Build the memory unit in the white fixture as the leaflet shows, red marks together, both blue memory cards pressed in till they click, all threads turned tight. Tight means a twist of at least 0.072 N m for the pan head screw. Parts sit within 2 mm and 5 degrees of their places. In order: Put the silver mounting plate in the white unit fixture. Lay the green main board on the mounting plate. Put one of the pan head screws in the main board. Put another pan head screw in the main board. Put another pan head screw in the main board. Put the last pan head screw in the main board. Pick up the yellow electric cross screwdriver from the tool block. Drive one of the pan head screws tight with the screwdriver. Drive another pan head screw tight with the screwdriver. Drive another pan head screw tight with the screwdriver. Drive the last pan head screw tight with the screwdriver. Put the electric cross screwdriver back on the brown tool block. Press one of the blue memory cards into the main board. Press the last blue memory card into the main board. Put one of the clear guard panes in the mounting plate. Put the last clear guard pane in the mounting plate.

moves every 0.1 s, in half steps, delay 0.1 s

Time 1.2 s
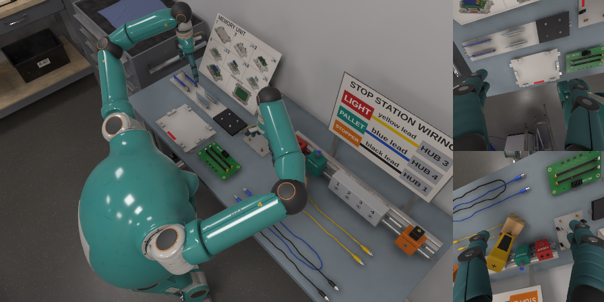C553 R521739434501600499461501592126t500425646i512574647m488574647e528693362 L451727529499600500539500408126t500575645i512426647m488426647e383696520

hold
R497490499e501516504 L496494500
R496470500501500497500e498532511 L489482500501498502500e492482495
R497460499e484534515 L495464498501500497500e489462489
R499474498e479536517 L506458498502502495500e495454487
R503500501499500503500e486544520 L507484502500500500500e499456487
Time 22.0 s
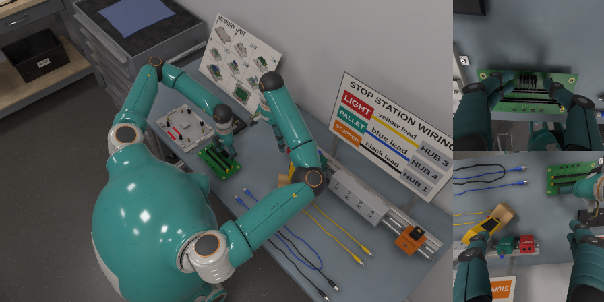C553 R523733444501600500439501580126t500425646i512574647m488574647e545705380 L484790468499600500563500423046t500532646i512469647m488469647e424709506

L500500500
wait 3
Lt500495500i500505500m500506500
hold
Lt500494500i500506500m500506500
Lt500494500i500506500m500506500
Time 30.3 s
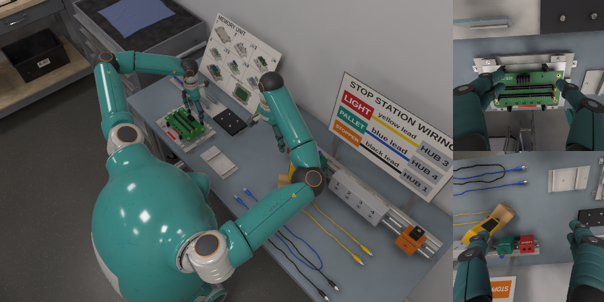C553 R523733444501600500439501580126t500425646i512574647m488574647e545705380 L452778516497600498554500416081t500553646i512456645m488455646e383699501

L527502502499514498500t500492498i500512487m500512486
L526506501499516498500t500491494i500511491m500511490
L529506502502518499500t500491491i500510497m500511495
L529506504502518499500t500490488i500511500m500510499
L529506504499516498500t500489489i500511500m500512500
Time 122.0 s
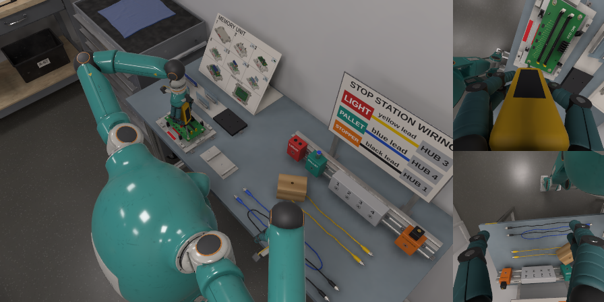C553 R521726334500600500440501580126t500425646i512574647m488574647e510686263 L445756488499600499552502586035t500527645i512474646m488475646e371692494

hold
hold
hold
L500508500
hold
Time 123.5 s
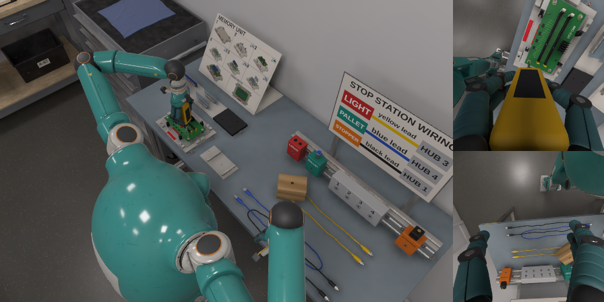C553 R521726334501600500440501580126t500425646i512574647m488574647e510686263 L445756488499600499552502586035t500527645i512474646m488475646e371692494

hold
hold
hold
hold
hold
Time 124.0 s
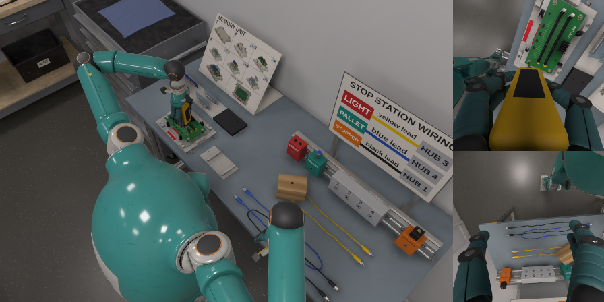C553 R521726334501600500440501580126t500425646i512574647m488574647e510686263 L445756488499600499552501586035t500527645i512474646m488475646e371692494

hold
hold
L500508500
hold
hold
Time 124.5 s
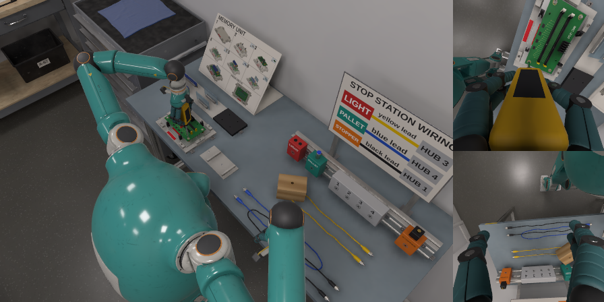C553 R521726334501600500440501580126t500425646i512574647m488574647e510686263 L445756488499600499552501586035t500527645i512474646m488475646e371692494

L498508501
hold
hold
hold
hold
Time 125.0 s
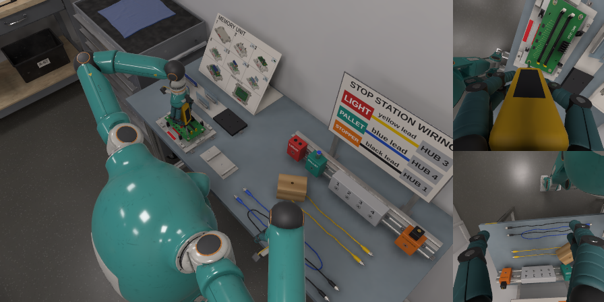C553 R521726334501600500440501580126t500425646i512574647m488574647e510686263 L445757488499600499552501586035t500527645i512474646m488475646e371692494

hold
hold
hold
L500508500
hold
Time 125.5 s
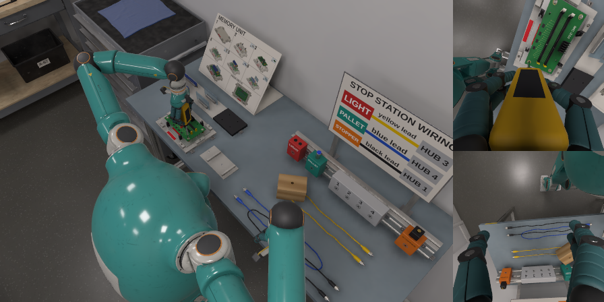C553 R521726334501600500440501580126t500425646i512574647m488574647e510686263 L445757488499600499552502586035t500527645i512474646m488475646e371692494

hold
L498508501
hold
hold
hold
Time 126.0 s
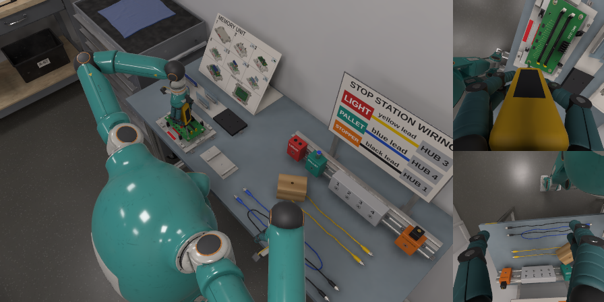C553 R521726334501600500440501580126t500425646i512574647m488574647e510686263 L445757488499600499552502586035t500527645i512474646m488475646e371692494

hold
hold
hold
hold
L500508500
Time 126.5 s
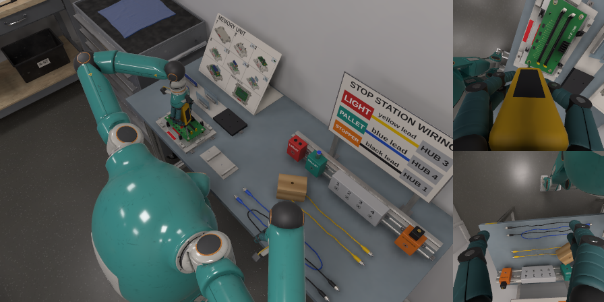C553 R521726334501600500440501580126t500425646i512574647m488574647e510686263 L445757488499600499551502586035t500527645i512474646m488475646e371692494

hold
hold
hold
hold
hold
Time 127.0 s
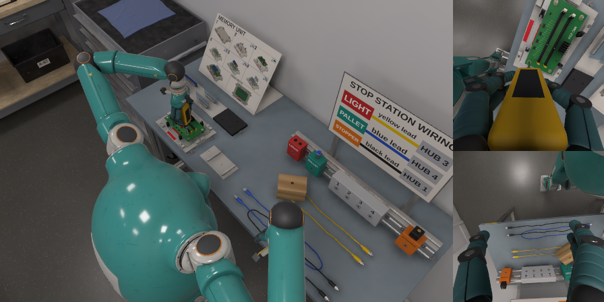C553 R521726334501600500440501580126t500425646i512574647m488574647e510686263 L445757488499600499551502586035t500527645i512474646m488475646e371692494

hold
hold
hold
hold
hold
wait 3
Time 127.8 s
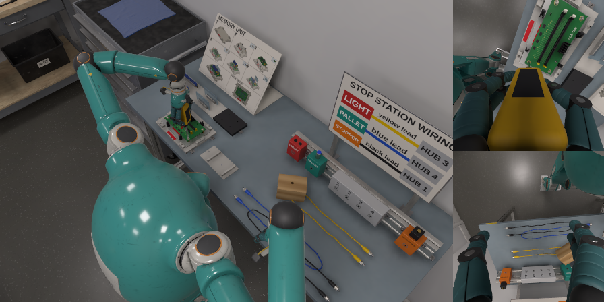C553 R521726334501600500440501580126t500425646i512574647m488574647e510686263 L445757488499600499550501587035t500527645i512474646m488475646e371692494

hold
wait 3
L500506500498498501500
L500506500498492501500
L500504500500488500500
L499500498500486500500
